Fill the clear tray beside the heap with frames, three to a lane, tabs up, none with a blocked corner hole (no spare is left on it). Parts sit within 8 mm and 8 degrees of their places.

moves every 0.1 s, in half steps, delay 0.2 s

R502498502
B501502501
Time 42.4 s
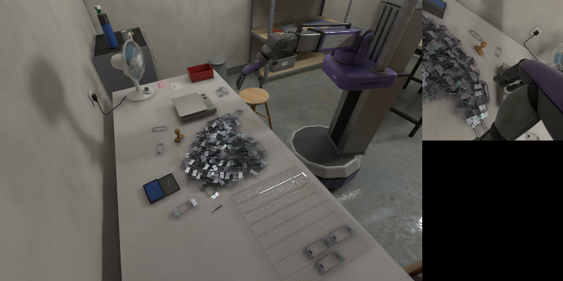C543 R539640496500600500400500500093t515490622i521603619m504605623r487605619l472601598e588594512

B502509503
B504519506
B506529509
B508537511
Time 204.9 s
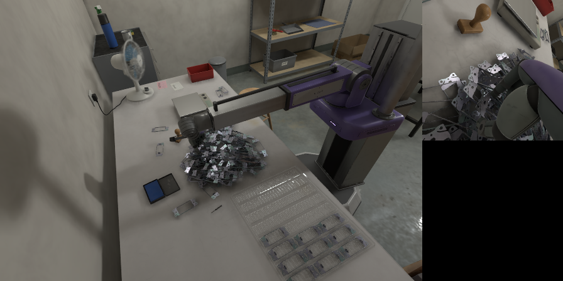C543 R468691444517598489495512599018t515521622i515571623m506536587r492532578l482532570e489637431

Rt501511497i502485498
Rt501513497i502488498m500498496r500499496l502499496
Rm501498496r500499496l502500496
Rm501498496r500499496l502500496
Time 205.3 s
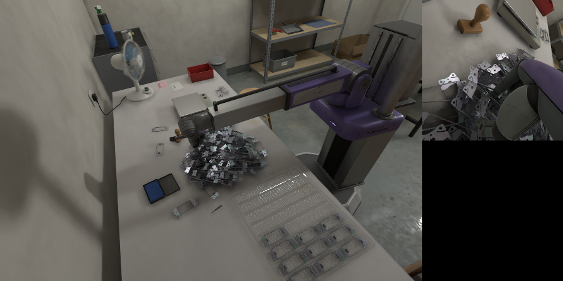C543 R468691444517598489495512599017t515520622i515568623m506534583r492531575l483531567e489637431

Rm500499496r500499496l501499496
Rm500499496r500499496l500499496
R502492502m500499496r500499496
R502482502m500499496r500499496l500500498
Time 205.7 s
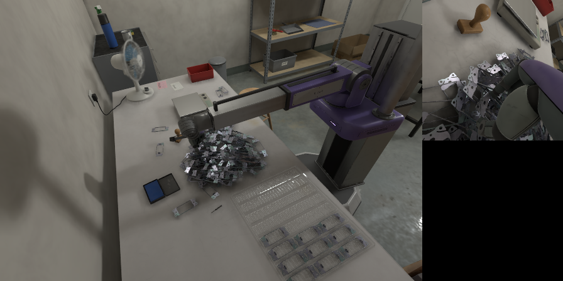C543 R468691444517598489495512599016t515520622i516568623m507533578r492529571l484530561e489637431

R503462505m500499496r500499496l501501498
R503434505
R503418505m500500497r500500496l500501499
R504424503
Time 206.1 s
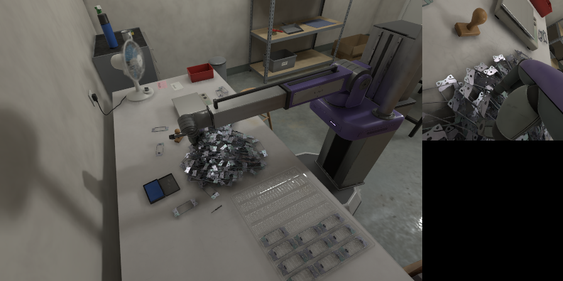C543 R469685445517598489495512599015t515520622i516568623m507532574r492528567l484531558e490631431

R504446503
R502472502i501488498m500501498r500501497
hold
hold
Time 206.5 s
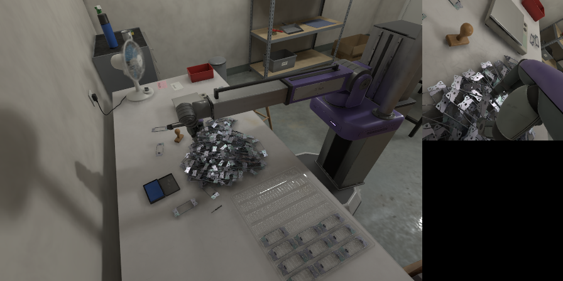C543 R469674445517598489494512599015t515520622i516568623m507532571r492529565l483531557e490622431

hold
R503498484492492498500t501510498i501489498l501500500
R504500462484484497500t501509499i501491499
R507502428471470494500t501507499i501492499r499500499l501500501
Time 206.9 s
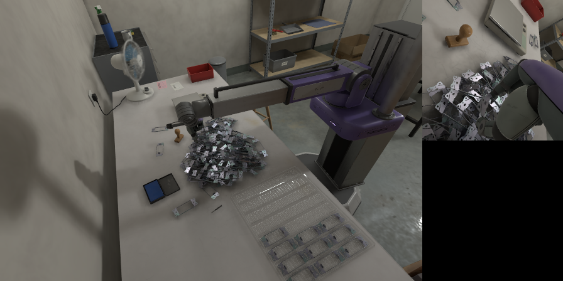C543 R469674444517598488493513599016t515520622i515569623m507533570r492529564l483531557e490622431

R509504400460458494500i501493499m500500502r499500500l501500502
R515504381453450492500t501506499i501494499m500500503r499500501l501500503
R519506373450448494500t500506499m500500504r500501502l501500504
R523506370450446496500i500495499m500500503
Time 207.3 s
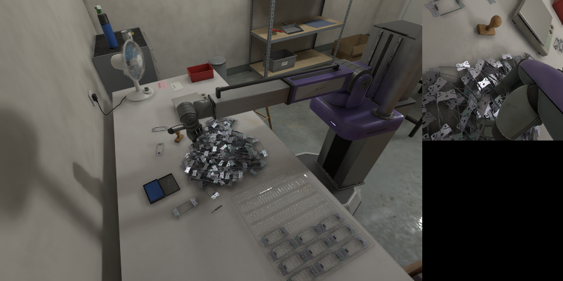C543 R470674429525594475475532591016t516520622i515568623m507533571r492529564l483531557e492620428

R527506371449446498500t500506499m500500503r500500501l501500503
R533506370449448499500t500505499r499500501l500500503
R537508373447450501500i501496500m500501502r499500501
R541508372446452503500m500501502
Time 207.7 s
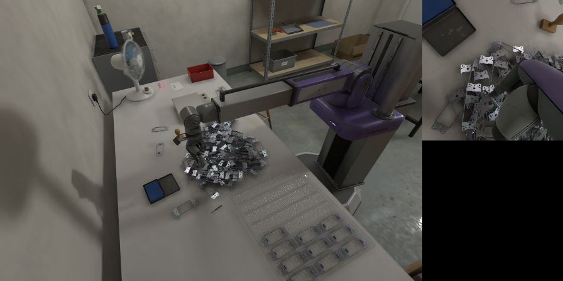C543 R476676400542580456446560558017t516519622i515568623m507533575r492529568l483531560e496620419

R545508373446452505500
R549506375445454507500
R552508378443458508500m500500501r500500501l501500502
R557508377441460510500
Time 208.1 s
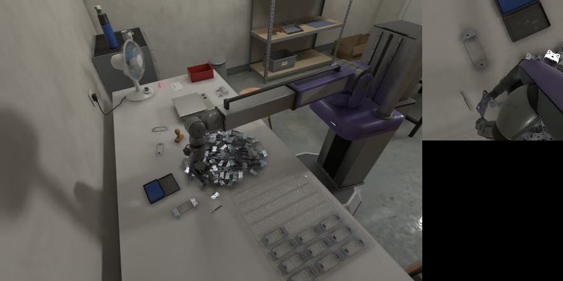C543 R484677375555564447432571515017t515519622i515568623m507534577r492530569l482531562e500626412

R559510377438464512500
R560510378436468515500r500500499
R560512380431474518500
R560512382428482524500
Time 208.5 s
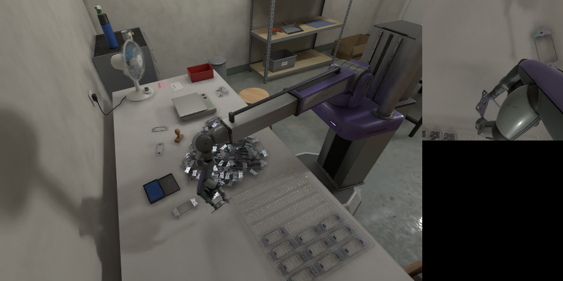C543 R494679354564549442428565476017t515519622i515568623m507533578r492530571l483530563e504635406

R557514385425492525500
R549516392427504527500
R539520404429516528500
R519522437444524525500
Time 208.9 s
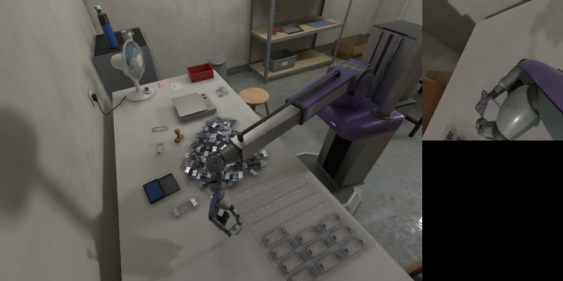C543 R506681328565527429424529442017t515519622i515568623m507533578r492530571l483530563e515658395

R502524470461526520500
R487522505488518518500
R481518525512508519500
R480508535537502526500
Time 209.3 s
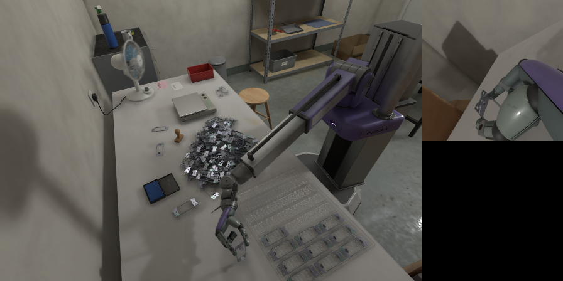C543 R506685319551515415414501449017t515519622i515568623m507533578r492530570l483530563e524674391

R483504533553500532500
R486504530562500536500
R486504528566500538500
R489504524565500540500
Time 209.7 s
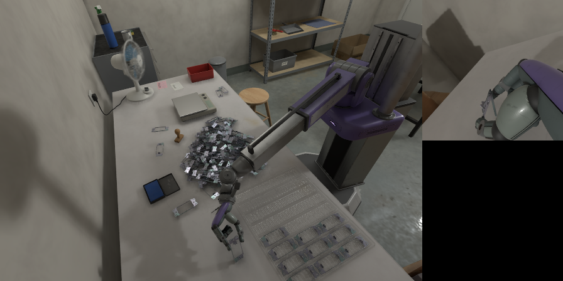C543 R503688325544549425414500450017t516519622i516569623m507533578r492530570l483530563e524662393

R489508522565500540500
R492512519566500538500
R492516517567500539500
R495518513566500538500
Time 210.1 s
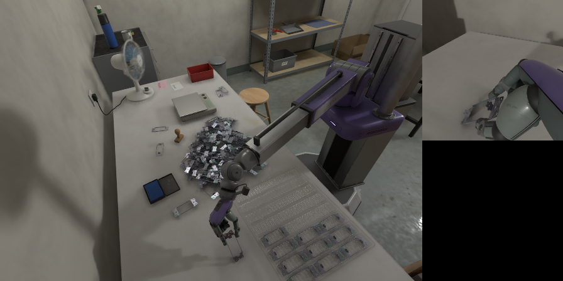C543 R500692331527584454414500450017t515519622i516568623m507533578r492530570l483530563e528648387

R496522511565500540500
R496524507566500538500
R499520504564500536500
R502502500553500532500
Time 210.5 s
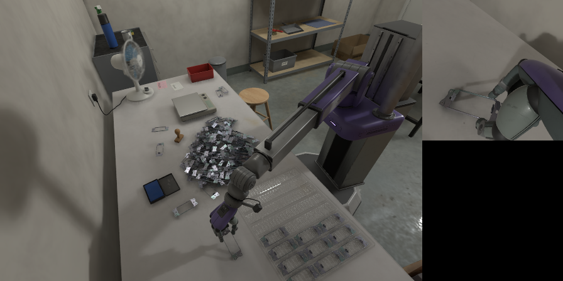C543 R497697334503600494414500450017t515519622i516568623m507533578r492530570l483530563e536645373

R505480497540500525500
R508452493524500513500
R508436491
R508440491
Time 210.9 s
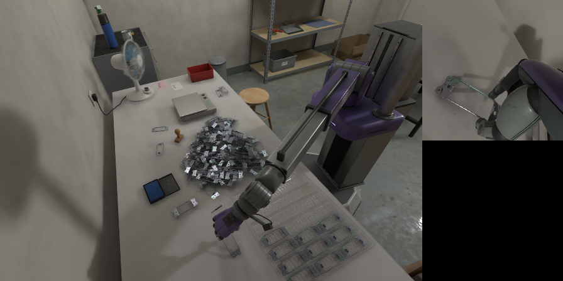C543 R497694335487597521414500450017t515519622i516568623m507533578r492530570l483530563e542643360

R508456493
R505476497
R502490500
hold
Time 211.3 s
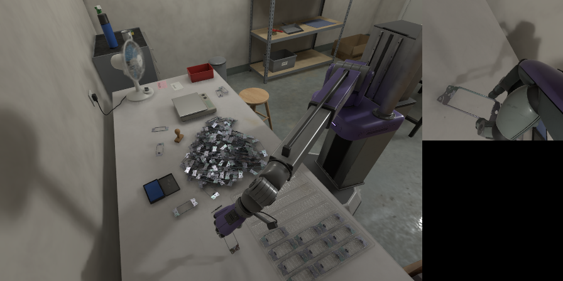C543 R498685333487597522414500450017t515519622i516568623m507533578r492530570l483530563e543635358

hold
R518492500496508499500
R539488498491520496500
R571480494484538490500
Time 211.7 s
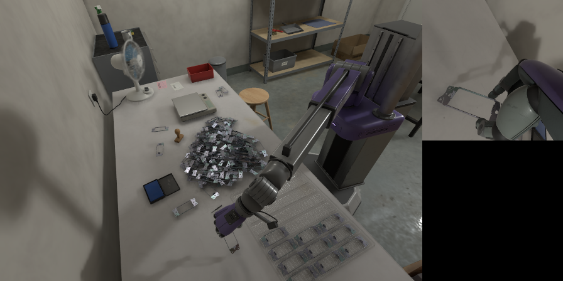C543 R499685333488597522413500451017t515519622i516568623m507533578r492530570l483530563e544635358

R595476494479554485500
R618476494475566484500
R627482500474574486500
R629490509476578489500
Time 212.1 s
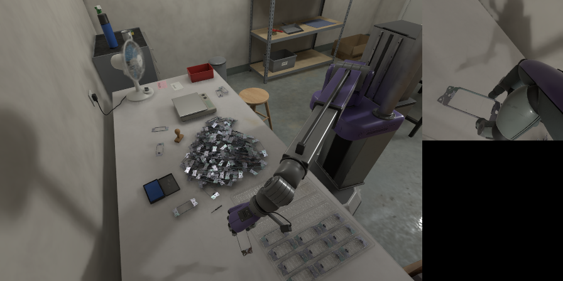C543 R516682331501599511402503480017t515519622i516568623m507533578r492530570l483530563e557630355

R627496517479582492500
R625506526482582496500
R624514534485584501500
R621522546489582506500
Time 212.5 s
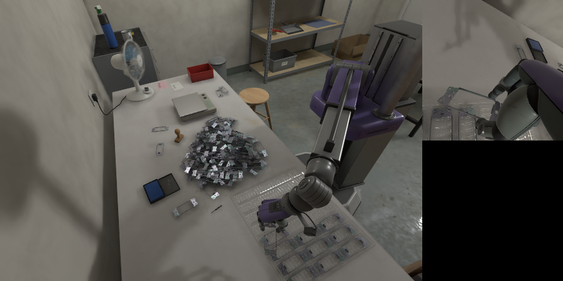C543 R540681333506600493405508532017t515519622i516568623m507533578r492530570l483530563e577629353

R616528553494580509500
R612536562497578514500
R599536562501572516500
R575530553503554515500
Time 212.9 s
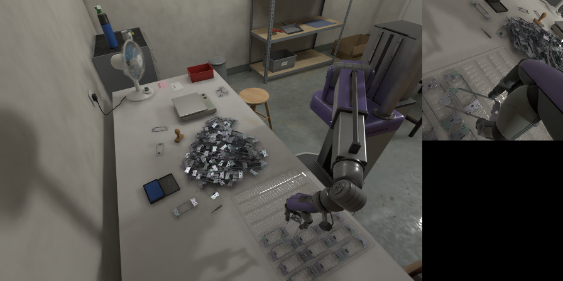C543 R562686342494599486434506575017t515519622i516568623m507533578r492530570l483530563e596635354

R549522539504536509500
R526512522503520505500
hold
hold
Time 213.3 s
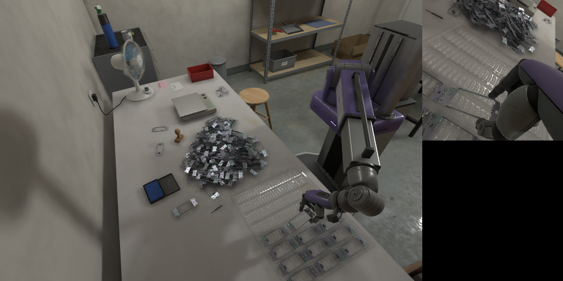C543 R573691350482598491457501590017t515519622i516568623m507533578r492530570l483530563e605640355

hold
hold
R500508502
R498518502500500502500
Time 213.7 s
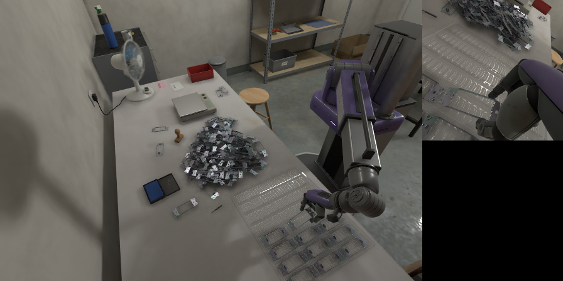C543 R573691350482598491458500591017t515519622i516568623m507533578r492530570l483530563e605641354

R498530502
R500532502499500504500
R502528502
R504518503
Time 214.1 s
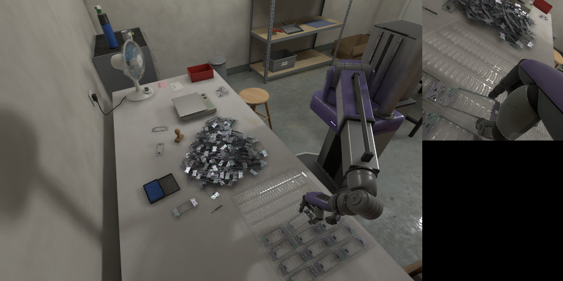C543 R572695350481598491458500591017t515519622i516568623m507533578r492530570l483530563e605644354

hold
hold
hold
Rt501504499i500497499r500500499
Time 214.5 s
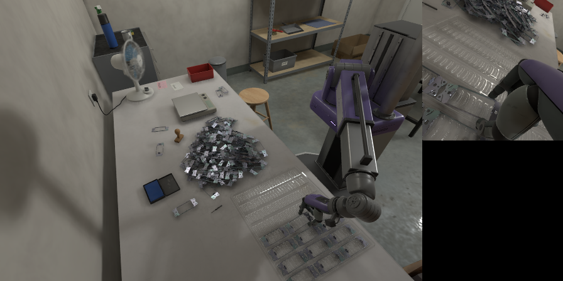C543 R573699350480598491458500591017t515519622i516568623m507533578r492530570l483530563e606647354

R500496502t500501500i500499500r500500499
Rt500499500i500501500r499500500
R500496502r499500500
R500496502t500499500i500501500r500500499
R500494502t500499500i500501500r501500500
R500484502t500497500i500503500
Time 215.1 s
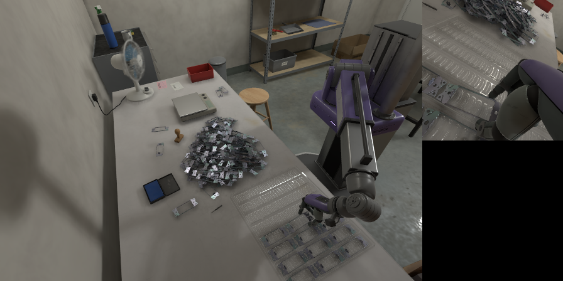C543 R573698350480598491458500591019t515518622i515570623m507534578r491530571l483531563e606647354

R497474504t500496500i500507500m500501503r500500502l500500502
R486460507t500498500i500507500r499501503l500501505
R468452514498502498500m500501503l500501505
R439454528499506494500t500502500m499501503r499501503l500502505
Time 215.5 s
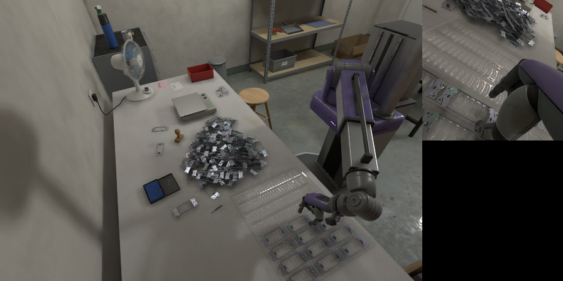C543 R572695350480598491458500591025t515514622i515574623m507534579r492530572l483530564e605643355

R411460543498510489500t500503500m499501503r500501503l500501502
R393468553498510489500m500501503l500501502
R385470562498510489500m500501503r500500501l500501502
R388474568498510489500m500501503
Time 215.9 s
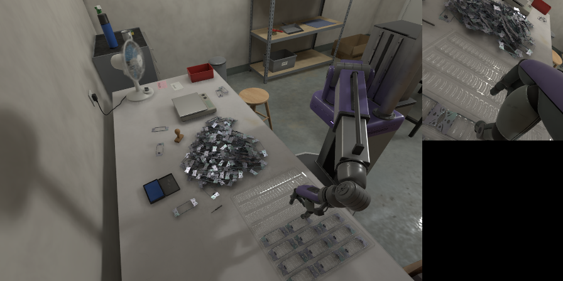C543 R560687356485598491462503592025t515516622i515578623m506535583r491531577l482532568e589636360

R388476575498512489500
R391478579498510489500
R394480584496510489500m500500501
R399482589496510489500
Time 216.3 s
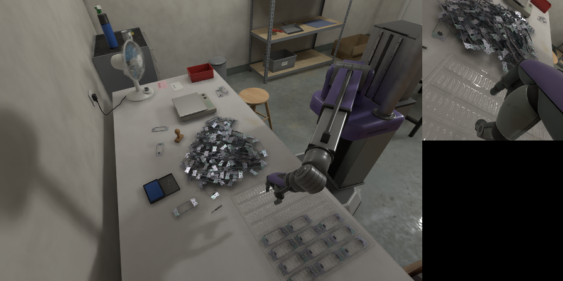C543 R538682369492599490469507595025t515517622i515578623m506536586r491531578l482533570e566630371

R405482592496510491500
R408482595498510491500
R412482600498510491500
R415486605496510491500
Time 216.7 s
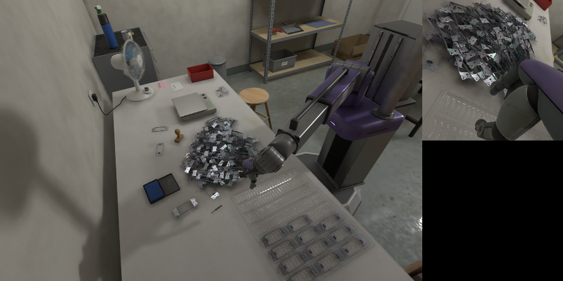C543 R519679386499599488476512596025t515517622i515578623m506536587r491531578l482533570e546626386

R420488608496508491500
R425488613496508491500
R429488616495508493500
R436490617493508492500
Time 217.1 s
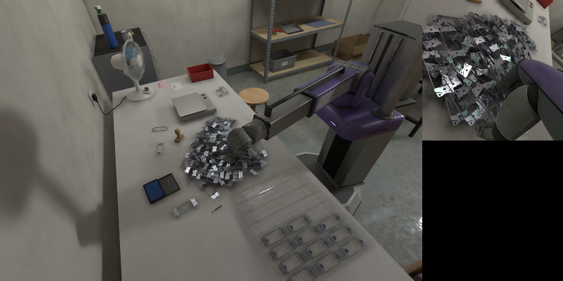C543 R503677405505599485482516597025t515517622i515578623m506536587r491531578l482533570e528623404

R440490620493508492500
R445492623496508491500
R450494622495508493500
R454496623495508493500
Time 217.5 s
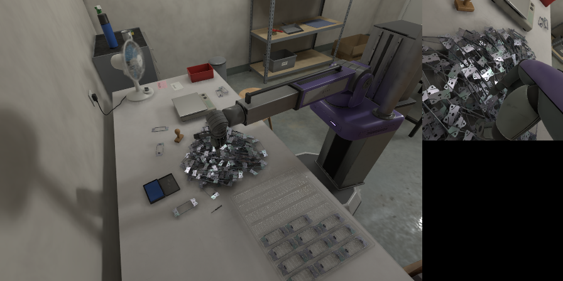C543 R491675428510597480489521597025t515517622i515578623m506536587r491531578l482533570e514621425

R462496615495508493500
R473496588495506495500
R483498562496504497500
R493498531
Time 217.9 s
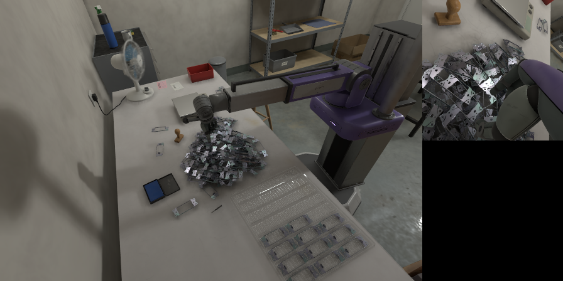C543 R483675450515596476495525597025t515517622i515578623m506536587r491531578l482533570e504620445

hold
R502498502
hold
hold
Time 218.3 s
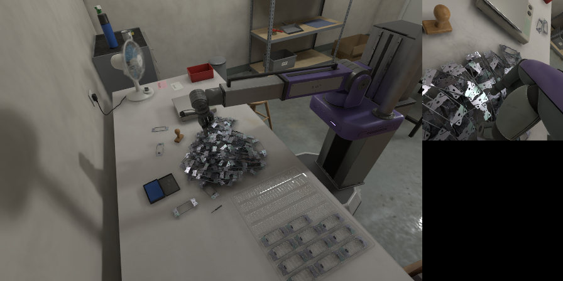C543 R481675456515596475496526596025t515517622i515578623m506536587r491531578l482533570e503620448

Ri500501500
Rt499494501i499508499
Rt500484502i500517498
Rt500479501i500522496
Rt500480499i500518496
Rt500486498i500510497
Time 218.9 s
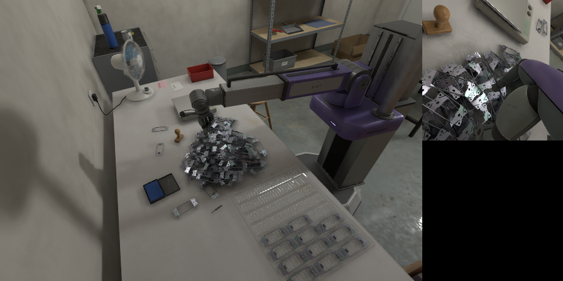C543 R481675456515596475496526596046t515504624i515593621m506536587r491531578l482533570e503620448

hold
Rt500497499
hold
R500496502t500504500i500497501
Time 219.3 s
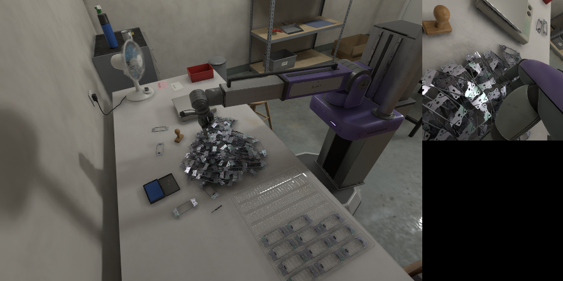C543 R481675456515596475496526596065t515490622i515603618m506536587r491531578l482533570e503620448

R496494501500498500500t500507500i500494502
R487492501500494502500t500510500i500491503
R477492501499490504500t500510500i500492502
R471492502499488504500t500509497i500492501
R467494501497486504500t500511489i500491494
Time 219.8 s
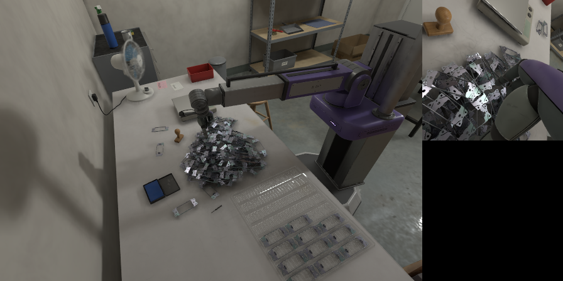C543 R479674456515596475494526596053t515499622i515596621m506536587r491531578l482533570e501620448

R467500501497486504500t500510487i500490489
R467506501499484504500t501509488i501490484
R469514502500484502500t501506494i502491489
R472518504500486500500t501506496i501496494
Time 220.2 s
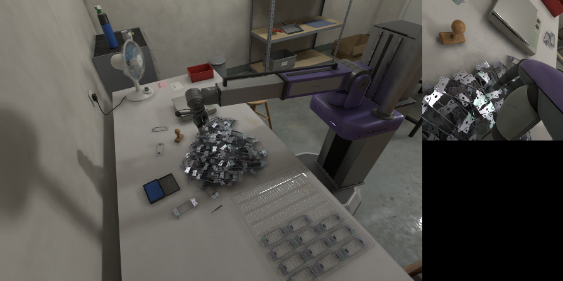C543 R473674456515596475484527595033t515512611i515584614m506536587r491531578l482533570e497620448

R474522505500486500500t500502499i499500500
R479524504502488500500t500504499i500498499m500499497r500499497l501499499
R481528502502488500500t500501500i500499499m500501500r500499500l500500501
R485530505500488498500t500503499i501496498m500500498r500499498l501500499
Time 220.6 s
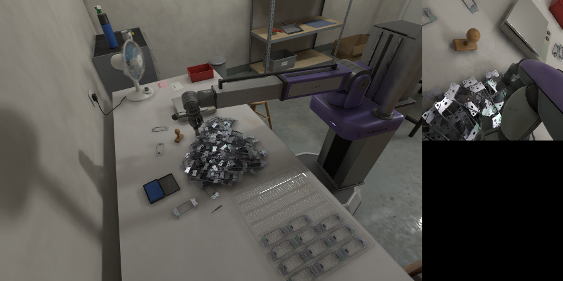C543 R467678456518596477475527593025t516518606i516578606m506536587r491531578l482533570e493624449

R485532505500490498500t500500499i500499500m500501502r500500501l500501502
R487532505501490496500i500500501m500500501
R489530504502492498500t500499500
R491530504500492498500i500501500
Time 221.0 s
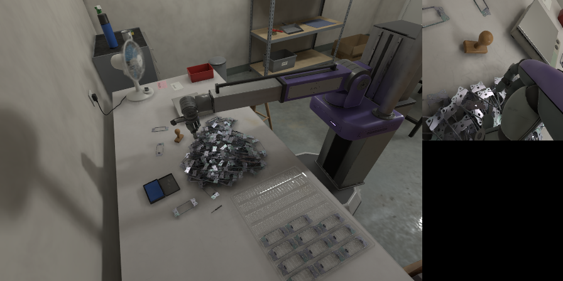C543 R464684457521596479469526591021t516520605i517576605m506536586r491531578l482532570e490629449

R495526503500492498500
R495520503
hold
R500502502
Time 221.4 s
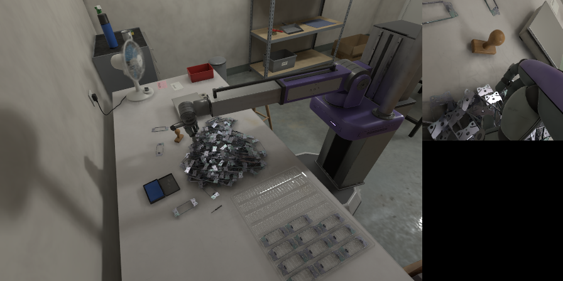C543 R462690457524595481464526590022t516520606i517577605m506536587r491531578l482533571e488634449

R502500502500500500500
hold
hold
R502504498
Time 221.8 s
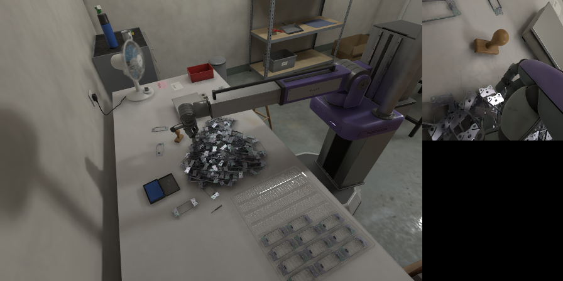C543 R462691458524595482464526589022t516520606i517577605m506536587r491531578l482533571e488635449

R505512497
R507524495
R509532494
R508530493
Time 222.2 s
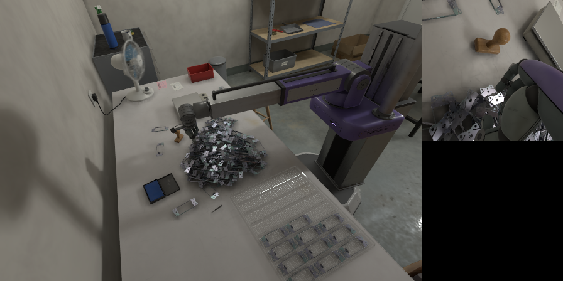C543 R462693457524595482464526589022t516520606i517577605m506536587r491531578l482533571e488637449

R507520495
R504510499
hold
hold
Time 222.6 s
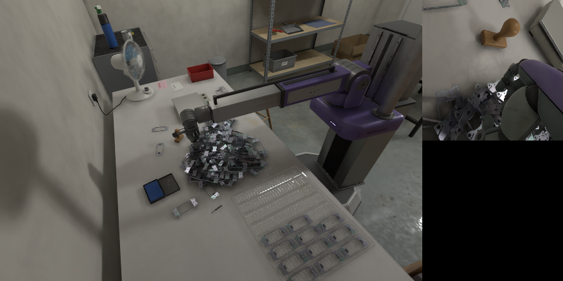C543 R463698456524595482464526589022t516520606i517577605m506536586r491531578l482533571e489641448

hold
R502498502t500501499i500498500
Rt501505498i501495500
Rt501508499i501492500
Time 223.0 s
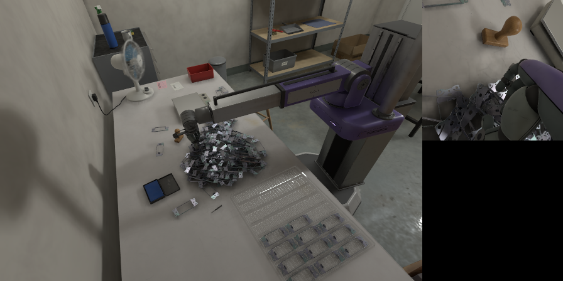C543 R463699456524595482464526589022t516520605i517577605m506536586r491531578l482533571e489641448

R502498500t501510499i501490500
Rt500503500i500499500
Rt500502499i500497498m500499498r500500497l501499498
Rt500503498i501495497m500498496r500499496l501499496
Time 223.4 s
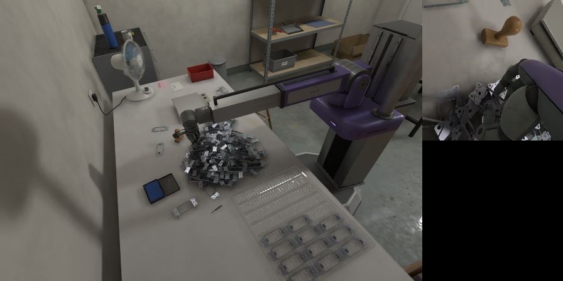C543 R463699456524595482464526589013t517526605i517571606m506536586r491531578l482533571e489641448

Rt500505498i501493497m500498496r500499496l502499496
Rt500507497i501492497m500498496r500499496l502499496
Rm500498496r500499496l502500496
Rt500508497i501491497m500499496r500499496l501499496
